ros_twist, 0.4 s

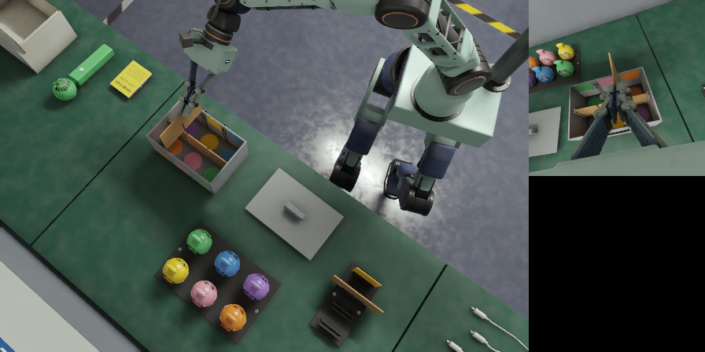R 344 -592 181, 71 -22 -67, -30 -95 -1, 2. Base. Camera 724 -253 1083, -30 -11 -95, -34 94 0

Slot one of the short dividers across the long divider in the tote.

twist: {linear: {x: 0.008, y: 0.001, z: -0.016}, angular: {x: 0.05, y: 0.19, z: -0.02}}
gripper: {position: 0.000}
cmd_vel: {linear: {x: 0.000, y: 0.000}, angular: {z: 0.000}}
